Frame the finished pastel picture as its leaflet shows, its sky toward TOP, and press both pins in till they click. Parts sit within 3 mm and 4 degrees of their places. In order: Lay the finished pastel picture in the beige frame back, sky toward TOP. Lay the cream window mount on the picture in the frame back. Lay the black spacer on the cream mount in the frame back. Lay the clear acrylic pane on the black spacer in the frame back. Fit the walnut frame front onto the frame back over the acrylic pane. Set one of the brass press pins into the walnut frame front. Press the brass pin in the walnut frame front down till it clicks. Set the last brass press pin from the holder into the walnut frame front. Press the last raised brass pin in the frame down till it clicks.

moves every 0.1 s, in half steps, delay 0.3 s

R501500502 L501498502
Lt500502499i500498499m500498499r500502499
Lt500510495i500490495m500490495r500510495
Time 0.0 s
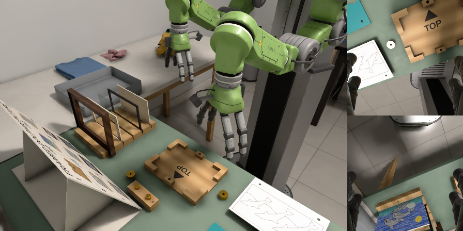C535 R506602468500600500540500408126t518426647i518574647m482574647r482426647e559567517 L531602373500600500460500592126t518574647i518426647m482426647r482574647e587565419

R503498501 L503500501t500519488i500480489m500480489r500520489
Lt500522484i500476485m500476485r500524485
Lt500517486i500482487m500482487r500518487
hold
Lt500503497i500496496m500496496r500504496
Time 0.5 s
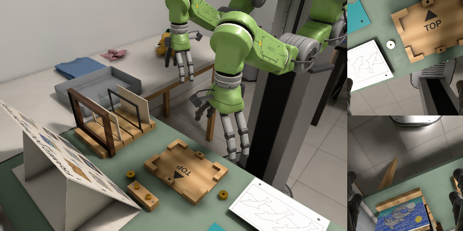C535 R506602468500600500540500408126t518426647i518574647m482574647r482426647e559567517 L531602373500600500460500592126t518589638i518412639m482412639r482588639e587565419

hold
hold
R501494502 L501492502
R501480502e500482500 L501480502e500482500
R501464502e500466500 L501464502e500466500
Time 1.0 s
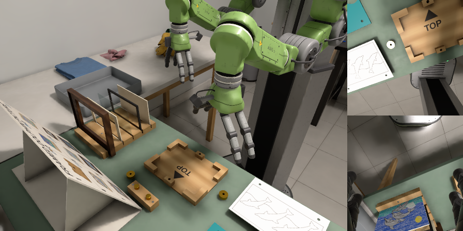C535 R506602468500600500540500408126t518426647i518574647m482574647r482426647e559567517 L531602373500600500460500592126t518601627i518398629m482398629r482602629e587565419

R503450501e500458500 L503450501e500454500
R503450501e500458500 L503448501e500452500
R501454502e500458500 L501452502e500454500
R501452502e500458500 L501452502e500454500
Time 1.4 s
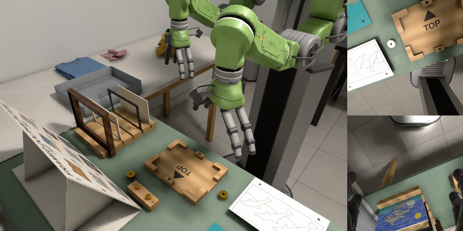C535 R506598468500600500540500408126t518426647i518574647m482574647r482426647e559563517 L531598373500600500460500592126t518601627i518399629m482399629r482601629e587561419

R501456502e500458500 L501458502e500458500
R503468501e500464500 L501468502e500468500
R503486501e500482500 Le500484500
hold
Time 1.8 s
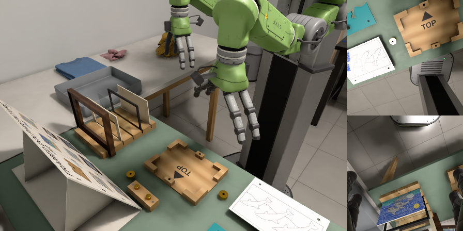C535 R506587468500600500540500408126t518426647i518574647m482574647r482426647e559553517 L531587373500600500460500592126t518601627i518399629m482399629r482601629e587550419

R501498502
hold
hold
hold
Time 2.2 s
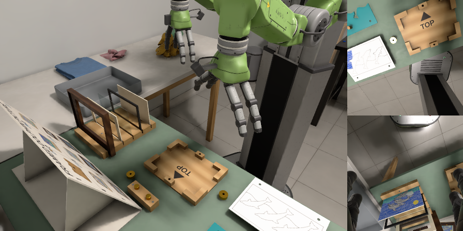C535 R506583468500600500540500408126t518426647i518574647m482574647r482426647e559548517 L531583373500600500460500592126t518601627i518399629m482399629r482601629e587546419

L502498504
L496502506501500502500
L490506512503500505500
L486508516506500508500
L480512523507500510500
L474514528508500512500e505506506
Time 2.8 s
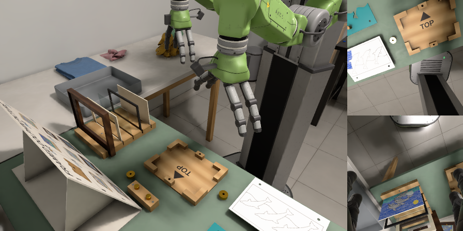C535 R506583468500600500540500408126t518426647i518574647m482574647r482426647e559548517 L531583373500600500460500592126t518601627i518399629m482399629r482601629e587546419

L468516531509500513500e506504508
L463518534509500518500e506508508
L459520538511500522500e509516509
L453518541510500524500e510518511
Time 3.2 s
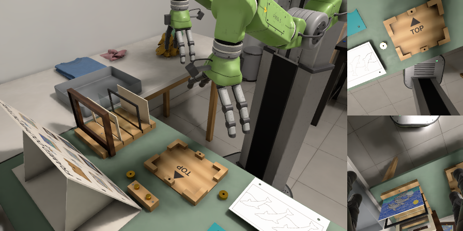C535 R506583468500600500540500408126t518426647i518574647m482574647r482426647e559548517 L526586378493600505461492592126t518601627i518399629m482399629r482601629e588548420

L449518541509500527500e511518513
L444516541510500529500e512518512
L442514540509498531500e513518514
L442512540508496534500e519520515
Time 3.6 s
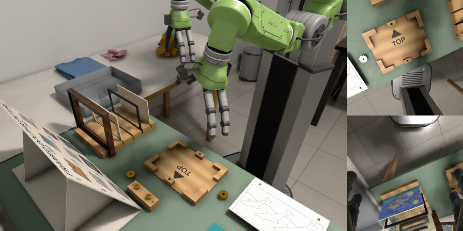C535 R506583468500600500540500408126t518426647i518574647m482574647r482426647e559548517 L516591386479597512463480591126t518601627i518399629m482399629r482601629e589550422

L441510538505496538500e522522518
L442508540507496541500e525524519
L449506545509496545500
L459502553512496548500
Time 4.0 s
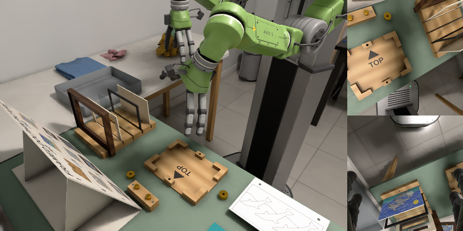C535 R506583468500600500540500408126t518426647i518574647m482574647r482426647e558549517 L502594394458589518467467589126t518601627i518399629m482399629r482601629e592554424

L477496562517492552500
L499488565522488554500
L519476557525482555500e593532550
L534462537524474553500e595524549
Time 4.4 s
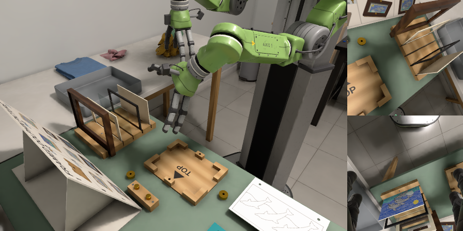C535 R506583468500600500540500408126t518426647i518574647m482574647r482426647e558549517 L490595404433571521477453585126t518601627i518399629m482399629r482601629e598560429

L535442507519468553500
L524420477515462553500
L513400449509458551500e543498515
L506390426503454547500e523496502
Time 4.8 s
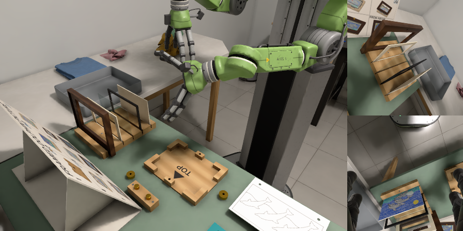C535 R506583468500600500540500408126t518426647i518574647m482574647r482426647e558549517 L492589415409538519488434574126t518601627i518399629m482399629r482601629e617565439

L511392412503448543500e509502496
L521408407506446535500e505502493
L534430405511444526500e503502492
L543452410513444518500e502504490
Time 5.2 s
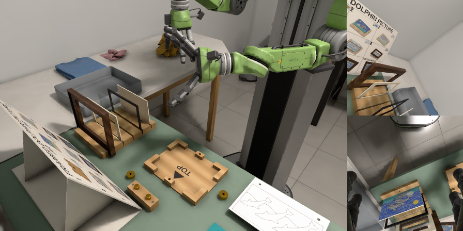C535 R506583468500600500540500408126t518426647i518574647m482574647r482426647e558549517 L495568404400502492493426567126t518601627i518399629m482399629r482601629e627565443

L549476418518446509500e499506489
L551496426523450502500e499506489
L551518440528456493500e497504490
L549534454530460488500e499500489
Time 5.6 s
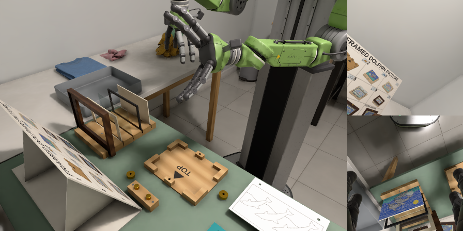C535 R506583468500600500540500408126t518426647i518574647m482574647r482426647e558549517 L501553383413485454483419557126t518601627i518399629m482399629r482601629e628564441

L548550470532466484500e497502490
L544558485535472481500e498500492
L539564499538478477500e498502492
L535562512537484475500e496500493
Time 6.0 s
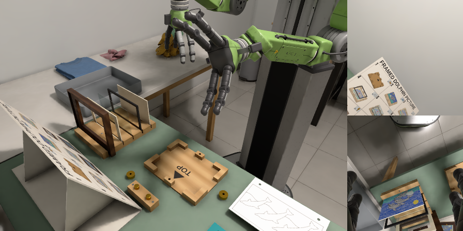C535 R506583468500600500540500408126t518426647i518574647m482574647r482426647e558549517 L513556369432500427465412532126t518601627i518399629m482399629r482601629e628565440

L532562524537490475500e496502493
L527558533535494476500e497498495
L523556538533498477500e497498495
L520548541530500479500e496498495
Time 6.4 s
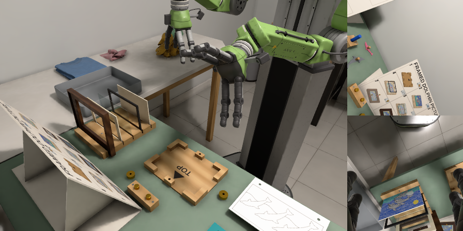C535 R506583468500600500540500408126t518426647i518574647m482574647r482426647e558549517 L522571368447530421448414502126t518601627i518399629m482399629r482601629e628565438

L518542542528502480500e496500495
L516536541525504483500e496500497
L513530540522506487500e497500499
L510522535519506489500e497498499
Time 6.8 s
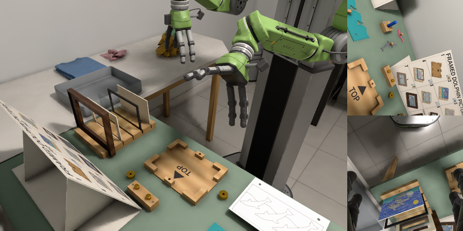C535 R506583468500600500540500408126t518426647i518574647m482574647r482426647e558549517 L527584376456556430435426482126t518601627i518399629m482399629r482601629e628565437

L510516529515504490500e497498499
L507512523513502494500e497500499
L504506513507502496500e497500499
L503502505504502498500e498500501
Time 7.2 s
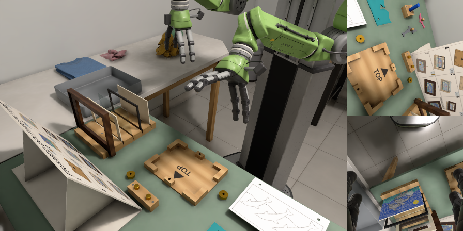C535 R506583468500600500540500408126t518426647i518574647m482574647r482426647e558549517 L530591385460571442427437473126t518601627i518399629m482399629r482601629e628565437

Le498500501
L501500502
hold
hold
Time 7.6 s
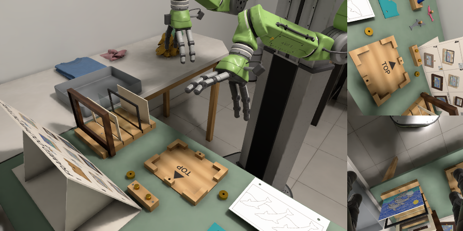C535 R506583468500600500540500408126t518426647i518574647m482574647r482426647e558549517 L531593388462576447424442471126t518601627i518399629m482399629r482601629e628565437

R500502504500494500500t500505500i500495500m500495500r500505500 Lt500494504i500507504m500507504r500493504
R497504508500486500500t500511500i500489500m500489500r500511500 Lt500489509i500513508m500513508r500487508
R495510513500476500500t500511500i500489500m500489500r500511500 Lt500489509i500513508m500513508r500487508
R492514520500466500500t500509499i500489499m500489499r500511499 Lt500488509i500512508m500512508r500488508
R489518523500456500500t500506500i500489500m500489500r500511500 Lt500498501i500502501m500502501r500498501
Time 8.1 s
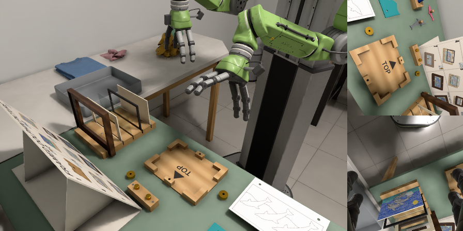C535 R506584469500600500543500410124t518430647i518570647m482570647r482430647e559549517 L531593388462576447424442471126t518598630i518403632m482403632r482597632e628565437

R488520526500448500500t500505500i500489500m500489500r500511500 Lt500493504i500512506m500512506r500488506
R487520529501446502500t500506500i500488500m500488500r500512500 Lt500499501i500501501m500501501r500499501
R487520529501448502500t500507500i500489500m500489500r500511500 Lt500497502i500502502m500502502r500498502
R487522529500448500500t500508500i500489500m500489500r500511500 Lt500497502i500501501m500501501r500499501
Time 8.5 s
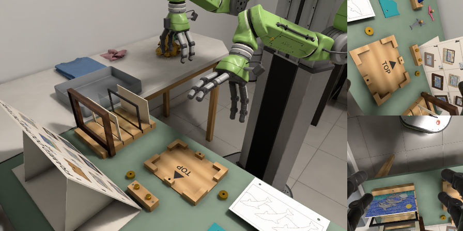C535 R504587473500600500566500425097t518442647i518555647m482555647r482445647e559550518 L531593388462576447424442471126t518587638i518414639m482414639r482586639e628565437

R487522529500446500500t500509500i500488500m500488500r500512500 Lt500496503
R487520529500446500500t500509500i500488500m500488500r500512500 Lt500494503i500512505m500512505r500488505
R486520527499448503500t500509500i500488500m500488500r500512500 Lt500482506i500531509m500531509r500469509
R486520527499448503500t500509500i500488500m500488500r500512500 Lt500498501i500503501m500503501r500497501
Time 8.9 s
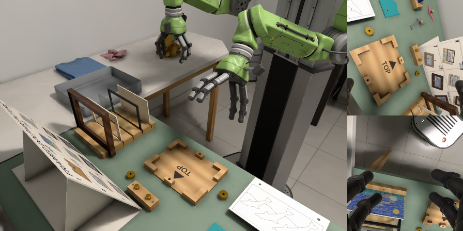C535 R501592479500600500590500457074t518451647i518541647m482541647r482459647e561550520 L531593388462576447424442471126t518582641i518418642m482418642r482582642e628565437

R487520529501446502500t500512500i500489500m500489500r500511500 Lt500504499i500490497m500490497r500510497
R487520529500448500500t500512500i500494500m500494500r500506500 Lt500510496i500482494m500482494r500518494
R488520526500450500500t500512500i500496500m500496500r500504500 Lt500505498
R489518523501456502500t500503499i500493498m500493498r500507498
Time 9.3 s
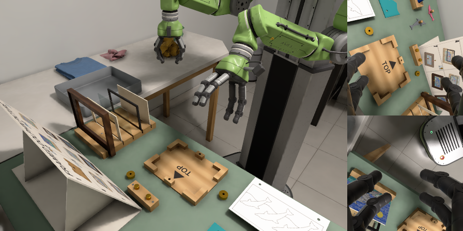C535 R498596484500600499600500497047t518463647i518526647m482526647r482474647e563551522 L531593388462576447424442471124t518573646i518433648m482433648r482567648e628565437

R491514518501464502500t500511496i500480493m500480493r500520493
R495508512500476500500t500504500i500501500m500501500r500499500
R499504507500488500500t500509498i500493497m500493497r500507497
R500500504501496502500t500499502i500510503m500510503r500490503
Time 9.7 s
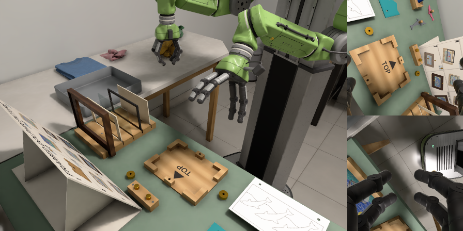C535 R495601490500600500595500532027t518475646i518518646m482518646r482482646e564550522 L531593388462576447424442471126t518581643i518420643m482420643r482580643e628565437

hold
hold
R502500499
B501499501
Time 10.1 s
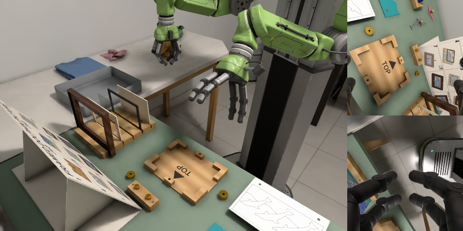C535 R494601491500600500592500540018t518481646i518515645m482515645r482485645e564550522 L531593388462576447424442471126t518581643i518420643m482420643r482580643e628565437

B505494509
B513485523
B522475539
B531466552
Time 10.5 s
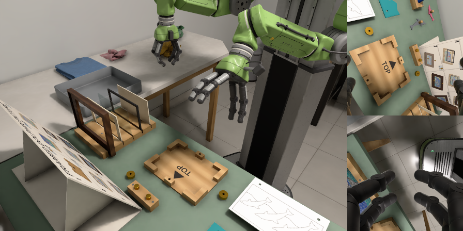C535 R494601491500600500592500540025t518480647i518520646m482520646r482480646e564550522 L531593388462576447424442470126t518581643i518420643m482420643r482580643e628565437

B537459562
B540455567
B541455568
B539458566
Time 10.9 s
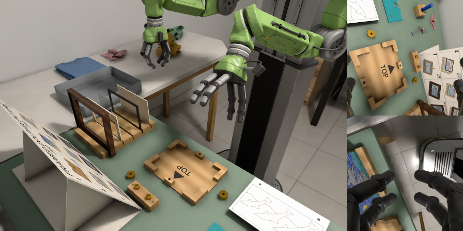C535 R481601483499600500586501551025t518480647i518521646m482521646r482479646e548550523 L530593386469576443429441461126t518581643i518420643m482420643r482580643e621565445

B534463559
B527471547
B519480532
B509490516
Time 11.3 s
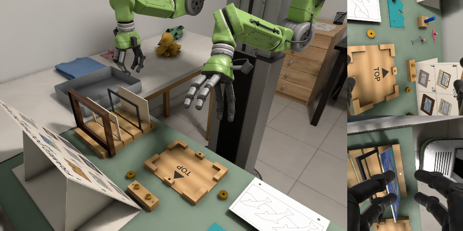C535 R458602469500600500574500567025t518480647i518521646m482521646r482479646e517550521 L526593384482576438438442448126t518581643i518420643m482420643r482580643e604565459

hold
hold
hold
hold
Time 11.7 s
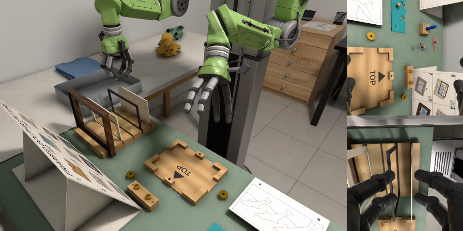C535 R450602461500600500568500573025t518480647i518521646m482521646r482479646e503550518 L525593381487576437442442443126t518581643i518420643m482420643r482580643e595565465

hold
hold
hold
hold
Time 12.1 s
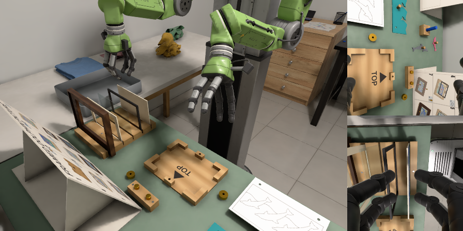C535 R452601461500600500568500573025t518480647i518521646m482521646r482479646e503550518 L527593382486576436442442443126t518581643i518420643m482420643r482580643e596565465

hold
R506508504
R505520506e505518506 Le500498500
R505536511
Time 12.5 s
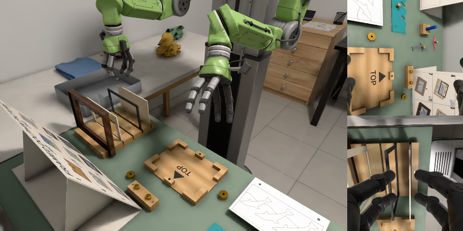C535 R451602461500600500568500573025t518480647i518521646m482521646r482479646e503550518 L526593382486576437442442443126t518581643i518420643m482420643r482580643e595565465

R507550514
R507554514
R507550510t500503500i500498500m500498500r500502500
R504538505t500505500i500496500m500496500r500504500
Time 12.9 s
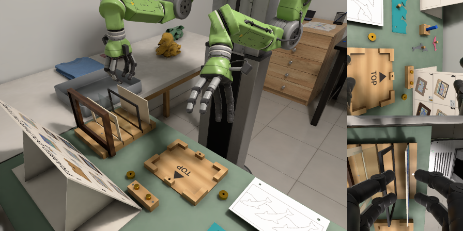C535 R452607463500600500568500573025t518480647i518521646m482521646r482479646e504553519 L526593382486576437442442443126t518581643i518420643m482420643r482580643e595565465

R504528503t500505500i500496500m500496500r500504500
R501516502t500505500i500496500m500496500r500504500
Rt500505500i500496500m500496500r500504500
R500500500t500505500i500496500m500496500r500504500
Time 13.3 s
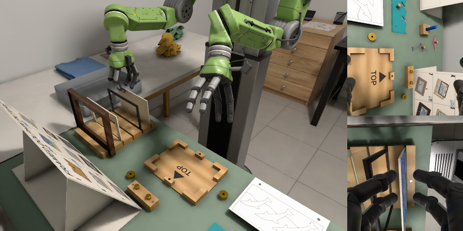C535 R453617464500600500568500573019t518483647i518518646m482518646r482482646e506558521 L526593382486576437442442443126t518581643i518420643m482420643r482580643e595565465

Rt500505500i500496500m500496500r500504500
Rt500505500i500496500m500496500r500504500
Rt500505500i500496500m500496500r500504500
Rt500504500i500495500m500495500r500505500
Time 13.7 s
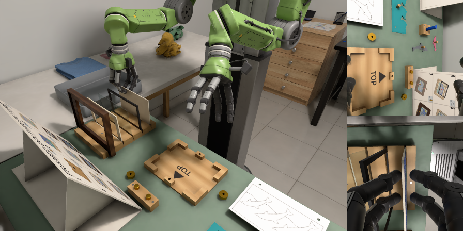C535 R453619464500600500568500573008t518490647i518514646m482514646r482486646e506559521 L526593382486576437442442443126t518581643i518420643m482420643r482580643e595565465

Rt500501500i500495500m500495500r500505500
Rt500500499i500501500m500501500r500505500
R501496502t500507497i500492497m500492497r500507497
R501490502t500519490i500476487m500476487r500522487
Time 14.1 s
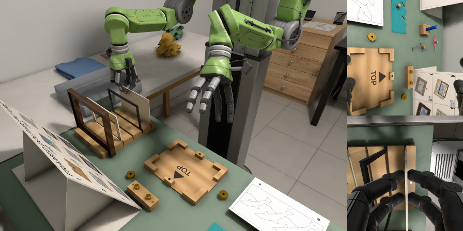C535 R453619464500600500568500573000t518494647i518510647m482510647r482491647e506559521 L526593382486576436442442443126t518581643i518420643m482420643r482580643e595565465

R500478500t500527483i500463475m500463475r500533476
R502468499t500529481i500460471m500461471r500536473
R508462494i500461472r500535474
R516460483m500462473
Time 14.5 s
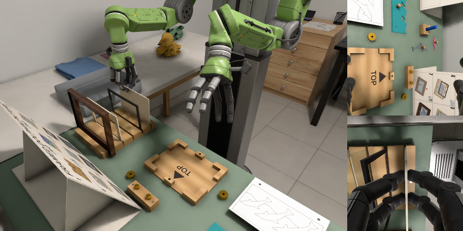C535 R453617464500600500568500573000t518495646i518508646m482508646r482495646e506558521 L526593382486576437442442443126t518581643i518420643m482420643r482580643e595565465

R531462467503502496500
R543468452505502496500
R555472440505502496500 L497500504498500501500
R562474432504502494500 L494502505497500504500
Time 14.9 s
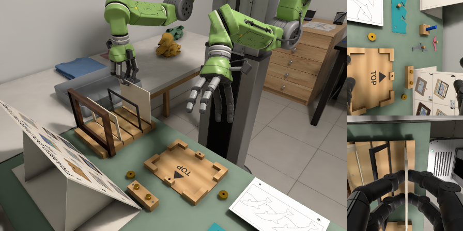C535 R456609462500600500568500573000t518496646i518508646m482507646r482495645e505556521 L526593382486576436442442443126t518581643i518420643m482420643r482580643e595565465

R567474427504502494500 L487506515493502508500
R567474427504502494500 L480512523486502513500
R560474426504502494500 L471516532483502520500
R548474425505502491500 L465518537480502523500
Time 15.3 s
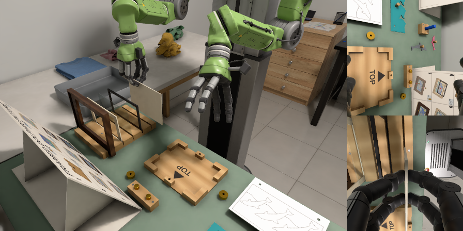C535 R468603448503600504570495572000t518496646i518508646m482507646r482495645e501553515 L525593383485575435443440444126t518581643i518420643m482420643r482580643e596565465

R525476419507504488500 L462520541478502524500
R501478415511506486500 L459522540477504522500
R479482412514508482500 L460522537477504522500
R468484416514508482500e453444390 L460520537478504524500
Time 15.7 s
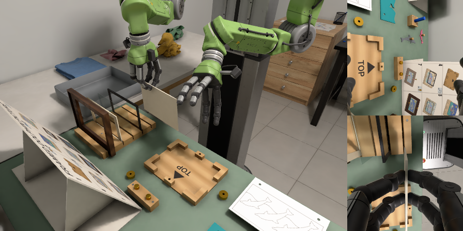C535 R480598432508599509570488570000t518496646i518508646m482507646r482495645e498550502 L518596389474562426452425454126t518581643i518420643m482419643r482581643e605566462

R467484432511506486500 L462520536480504523500
R474486451506504490500 L465518537481502520500
R484490472502504495500 L475512530486502516500
R493494490499502498500 L483508524490502512500
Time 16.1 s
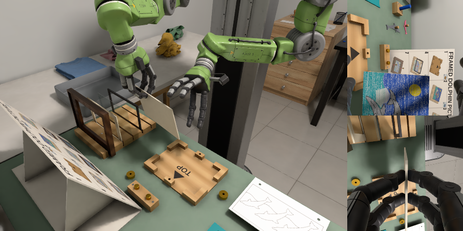C535 R477594414520596519572472564000t518496646i518508646m482507646r482495645e490541478 L509600397463543418465412469126t518581643i518420643m482419643r482581643e609569452

L492504515494502505500
hold
L501500502500500500500
hold
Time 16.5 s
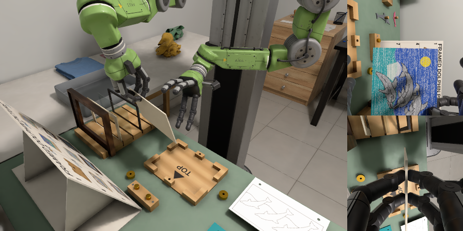C535 R474593408524595522572468562000t518496646i518508646m482507646r482495645e485535468 L504603402458531414475406478126t518581643i518420643m482419643r482581643e606572446

R498498501499500498500t500527482i500461471r500534475
hold
hold
hold
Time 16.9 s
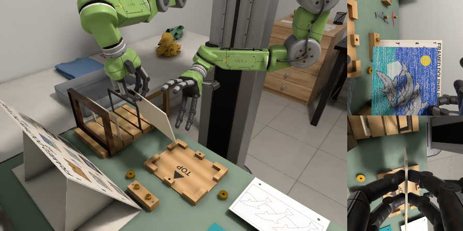C535 R474593408524595521572468562000t518496646i518508646m482507646r482495645e485536468 L504603402458530414475406479126t518581643i518420643m482419643r482581643e605572446

R503498505 L500496504
R501498506 L501496506
hold
hold
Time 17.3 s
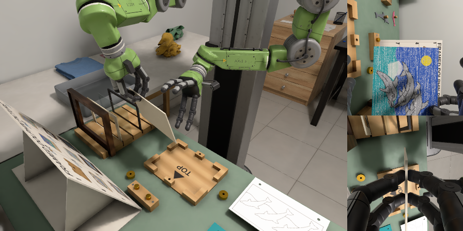C535 R474593408525595521571468562000t518496646i518508646m482507646r482495645e485536468 L504603402458530414475406479126t518581643i518420643m482419643r482581643e605572446

R501498502
hold
L497500499t500498501i500501500m500501500r500499500
L490504494t500494503i500507503m500507503r500493503
L480508487499502503500t500498501i500501500m500501500r500499500
L470512479499504503500t500496501i500505502m500505502r500495502
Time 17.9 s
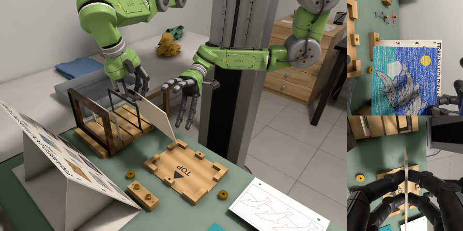C535 R474593409525595521571468562000t518496646i518508646m482507646r482495645e485536468 L504603403458530414475406479126t518581643i518420643m482419643r482581643e605572446

L465514475t500492503i500511504m500511504r500489504
L470512479t500488504i500519506m500519506r500481506
L480508486t500505499i500495499m500495499r500505499
L490504494m500488496r500511496
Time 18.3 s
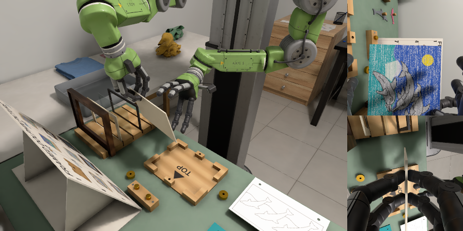C535 R474593409525595521571468562000t518496646i518508646m482507646r482495645e485536468 L500604399457529415476405479126t518577645i518423644m482423644r482577644e602574448

R504496503500500500500 L495502498t500509497m500485495r500512496
R502498504 Lt500503498m500494497r500505498
Lm500499500r500501500
Lt500493502i500503502m500504502r500496502
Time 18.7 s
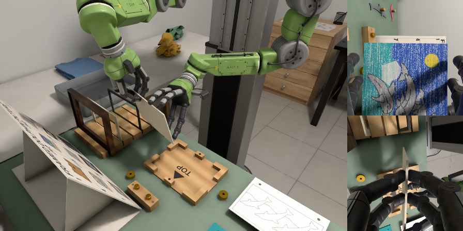C535 R474593409525595521572468562000t519496646i518508646m482507646r482494645e485536468 L495607396457530415476405479126t518576646i518426646m482426646r482575646e598576451

Lt500487503i500509502m500510503r500490503
Rt500527483i500460470 Lt500488502i500514501m500514502r500486502
Lt500495500i500512500
Li500511500m500501501r500500501
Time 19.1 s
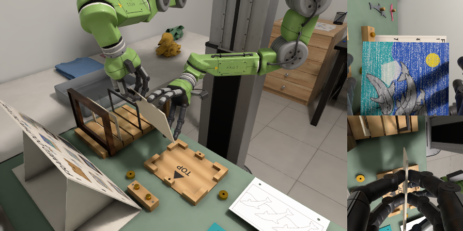C535 R474593409524595521572468562000t519496646i518508646m482507646r482494645e485536468 L494607395457530415476405479126t518577645i518422645m482421644r482579644e597576451

Lt500499500i500505500
Lt500493500i500504500
Lt500495501i500501500m500504501r500496501
Lt500501501i500507501m500510502r500490502
